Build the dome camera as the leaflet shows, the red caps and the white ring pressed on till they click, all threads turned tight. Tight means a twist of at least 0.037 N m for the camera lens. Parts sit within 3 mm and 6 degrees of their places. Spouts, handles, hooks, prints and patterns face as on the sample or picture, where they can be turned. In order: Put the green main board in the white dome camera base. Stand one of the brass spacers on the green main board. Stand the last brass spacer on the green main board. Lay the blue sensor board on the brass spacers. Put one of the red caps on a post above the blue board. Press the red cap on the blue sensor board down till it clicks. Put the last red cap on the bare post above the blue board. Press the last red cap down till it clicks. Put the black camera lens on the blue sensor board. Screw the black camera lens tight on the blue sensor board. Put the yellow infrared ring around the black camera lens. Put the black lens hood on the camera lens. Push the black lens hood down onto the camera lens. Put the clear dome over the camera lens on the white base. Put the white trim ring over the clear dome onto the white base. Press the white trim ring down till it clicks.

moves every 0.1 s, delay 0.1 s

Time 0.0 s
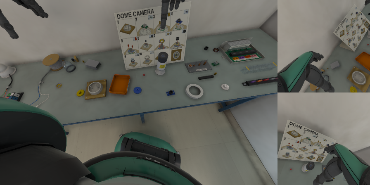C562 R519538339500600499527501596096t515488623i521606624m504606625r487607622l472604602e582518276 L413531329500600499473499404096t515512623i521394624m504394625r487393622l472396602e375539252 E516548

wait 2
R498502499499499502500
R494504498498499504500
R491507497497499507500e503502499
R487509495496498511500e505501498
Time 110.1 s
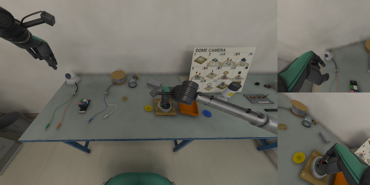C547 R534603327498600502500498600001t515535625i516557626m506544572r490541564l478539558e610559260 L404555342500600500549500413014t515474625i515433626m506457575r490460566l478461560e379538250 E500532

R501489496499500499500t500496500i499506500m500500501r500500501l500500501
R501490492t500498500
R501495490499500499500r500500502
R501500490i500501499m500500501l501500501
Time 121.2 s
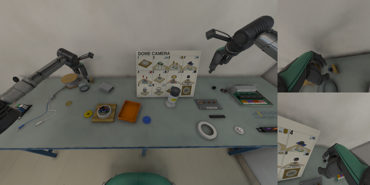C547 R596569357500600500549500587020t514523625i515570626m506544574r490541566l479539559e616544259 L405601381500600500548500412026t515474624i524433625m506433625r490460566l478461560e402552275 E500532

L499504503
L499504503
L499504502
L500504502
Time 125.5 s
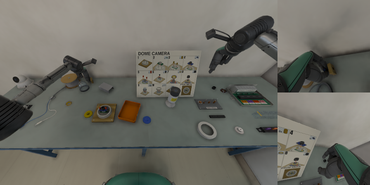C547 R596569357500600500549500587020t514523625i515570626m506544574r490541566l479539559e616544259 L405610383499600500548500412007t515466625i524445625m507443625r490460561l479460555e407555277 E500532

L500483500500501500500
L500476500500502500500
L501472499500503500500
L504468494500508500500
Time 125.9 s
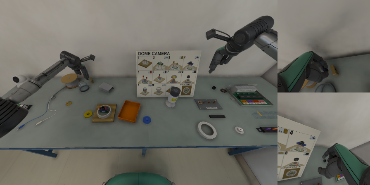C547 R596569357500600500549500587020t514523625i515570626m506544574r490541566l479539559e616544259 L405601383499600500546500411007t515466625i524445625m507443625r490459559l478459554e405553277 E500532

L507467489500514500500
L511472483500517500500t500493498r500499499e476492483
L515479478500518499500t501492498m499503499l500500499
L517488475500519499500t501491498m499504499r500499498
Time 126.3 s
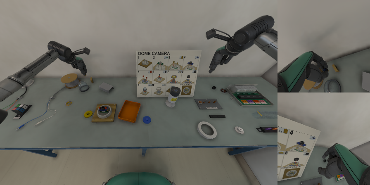C547 R596569357500600500549500587020t514523625i515570626m506544574r490541566l479539559e616544259 L410590376499600500524500403007t515466625i524445625m506443625r490458559l478459553e395549270 E500532

L517493475500519500500t501491497l500499498
L517498475500518500500r499499498
L517500476500518499500i499505498m500504498
L516501476499519499500
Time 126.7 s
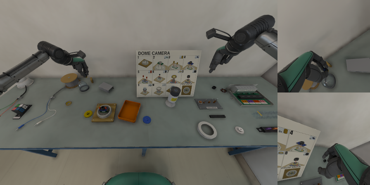C547 R596569357500600500549500587020t514523625i515570626m506544574r490541566l479539559e616544259 L417588366499600501497501400007t515465624i524445625m506443625r490457557l478458551e388550261 E500532

L516501477499518500500
L516501478500518500500
L515502478500518500500t500493498i499504499m500503499
L515502478500518500500t500492498
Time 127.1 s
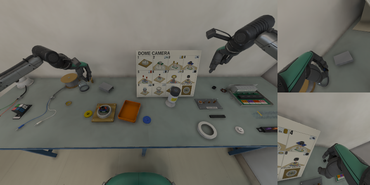C547 R596569357500600500549500587020t514523625i515570626m506544574r490541566l479539559e616544259 L424589356499600501470500405007t515466624i524445625m506444625r490457556l478458551e384549255 E500532

L515501479500519499500t501491498i499505499
L515501478499519499500m500504498
L515501478500518500500
L515502478500518500500t500492498
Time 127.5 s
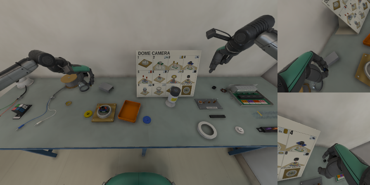C547 R596569357500600500549500587020t514523625i515570626m506544574r490541566l479539559e616544259 L431590346499600501445500416007t515466625i524445626m506443625r490457556l478458551e381549251 E500532

L516501478500518500500t500493498i499504499m500503499e496496493
L516501478499518500500t500494498m500502499e497496495
L516501477499518500500t501493498m500503499r500500501l501501501
L517503476499518500500m500503499
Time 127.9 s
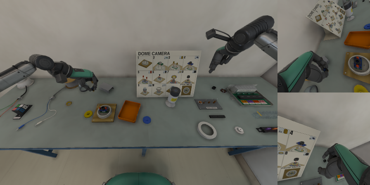C547 R596569357500600500549500587020t514523625i515570626m506544574r490541566l479539559e616544259 L438591337499600501424500434007t514466625i524445626m506443625r490457557l478458552e380548248 E500532

L517502475500518500500t501494498
L518502473500518500500t500493498i499504498m500503498
L519503472500518500500
L520504472500517500500i499503498
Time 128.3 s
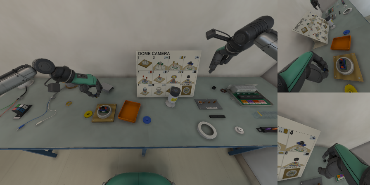C547 R596569357500600500549500587020t514523625i515570626m506544574r490541566l479539559e616544259 L445592325499600501410500457007t514466624i524445626m506443625r490457558l479459552e379548246 E500532

L519505473499515500500m500502499
L515507479499512500500
L510508487500508499500t501494498r500501501
L505506493500504499500
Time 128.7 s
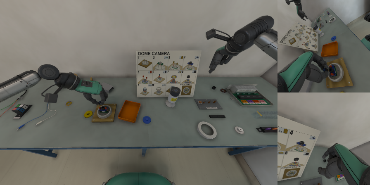C547 R596569357500600500549500587020t514523625i515570626m506544574r490541566l479539559e616544259 L452595316500600501403500474007t514466624i523445625m506443625r490458558l479459552e379549245 E500532

hold
hold
hold
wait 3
L500500501499500500500
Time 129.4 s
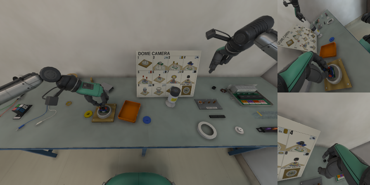C547 R596569357500600500549500587020t514523625i515570626m506544574r490541566l479539559e616544259 L452595315500600501403501475007t514466624i523445625m506443625r490458558l479459552e379549245 E500532

L500503501
L500504501499500499500
L500504500
L500502500
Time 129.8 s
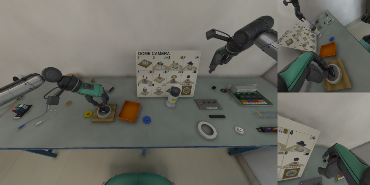C547 R596569357500600500549500587020t514523625i515570626m506544574r490541566l479539559e616544259 L452597316501600499403501475007t514466624i523445625m506443625r490458558l479459552e379550245 E500532

L500502500
L500502500
L500502500
L500502500
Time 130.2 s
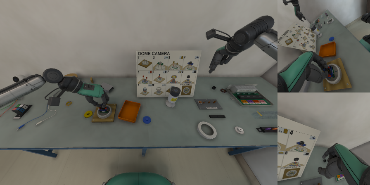C547 R596569357500600500549500587020t514523625i515570626m506544574r490541566l479539559e616544259 L452598316501600499403501475007t514466624i523445625m506443625r490458558l479459552e379550245 E500532

L500502500
L500502499
L500502499
L500502500
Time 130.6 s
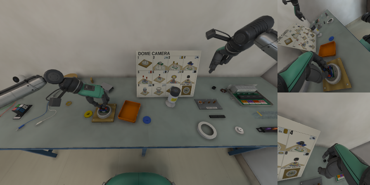C547 R596569357500600500549500587020t514523625i515570626m506544574r490541566l479539559e616544259 L452599316501600499403501475007t514466624i523445625m506443625r490458558l479459552e379551245 E500532

L500502500
hold
hold
L500500500500507500500
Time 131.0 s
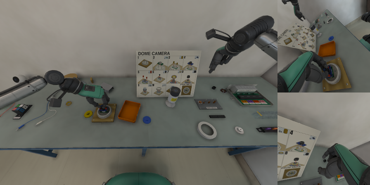C547 R596569357500600500549500587020t514523625i515570626m506544574r490541566l479539559e616544259 L452599316501600499403501475007t514466624i523445625m506443625r490458558l479459552e379551245 E500532

L500500500500516500500
L500500500500526500500
L501500499499533501500e515508525
L501500499499537501500t501493499m500504499
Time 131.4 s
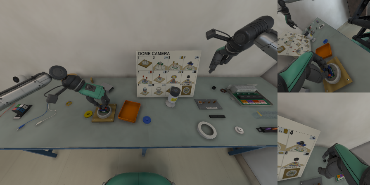C547 R596569357500600500549500587020t514523625i515570626m506544574r490541566l479539559e616544259 L452599316501600499401501510007t515466624i523445625m506443625r490458558l479459552e384554252 E500532

L501500499500539500500t501492498i500504499r500499499
L501500499500538500500t501491498
L501501499500536500500r500499498l500499499
L501501499500530500500
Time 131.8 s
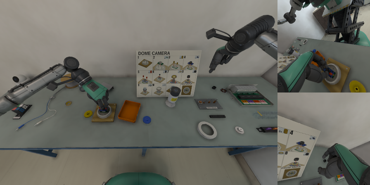C547 R596569357500600500549500587020t514523625i515570626m506544574r490541566l479539559e616544259 L452599315501600499421501562007t515466625i524445625m507444625r490458557l479459552e393557264 E500532

L501501499500523501500m499503498l500499499
L501501499500513501500
hold
hold
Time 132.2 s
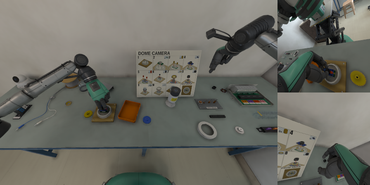C547 R596569357500600500549500587020t514523625i515570626m506544574r490541566l479539559e616544259 L452599315500600499437501577007t515466625i524445625m506444624r490457557l478458551e397557268 E500532

hold
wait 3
L500500500t500495499i499502500m500501500
L499500502501498500500t500501500i500501500m500501500
L499500502501495500500i500499500m500499500
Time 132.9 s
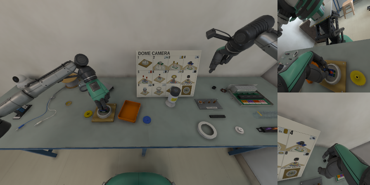C547 R596569357500600500549500587020t514523625i515570626m506544574r490541566l479539559e616544259 L452599316500600499436501577007t515467625i524445626m506444625r490457557l478458551e397557268 E500532

L500500500501490500500t500502500i500498500m500498500e493497494
L500500499500481500500t500502500i500497500m500497500
L499499499500471500500t500503500i500497500m500497500
L499499499500458500500t500506500i500491500m500493500r500501502l501502502
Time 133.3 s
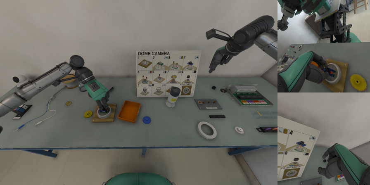C547 R596569357500600500549500587020t514523625i515570626m506544574r490541566l479539559e616544259 L452599316500600499418500557013t515470625i524442626m506441625r490457557l478458551e392556263 E500532

L500499499500449500500t500503500r500503504l500501502
L500499499500446500500m500495501r500502506l501502506e470484459
L500499499501445500500r500500504l500500504
L501499499501448499500r500500503l500501502
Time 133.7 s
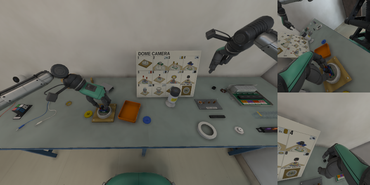C547 R596569357500600500549500587020t514523625i515570626m506544574r490541566l479539559e616544259 L452599316499600499402499482023t515473625i524434626m506435625r490460562l479460556e380551247 E500532

L502500499501452499500m501499500r500500502l500500502
L502500499501454500500r500501503
L502500499500454500500r500500502
L502500499500453499500r500500502l500500502
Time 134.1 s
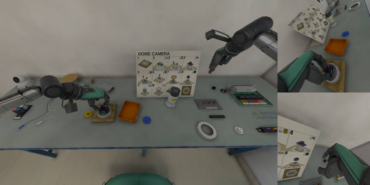C547 R596569357500600500549500587020t514523625i515570626m506544574r490541566l479539559e616544259 L453600315499600499436499423024t515473625i524434626m507434625r490460565l478460558e376547239 E500532

L502500500500451500500e506519508
L501499501500448500500
L501500502500445500500
L501499502500444501500l501501500e532534538
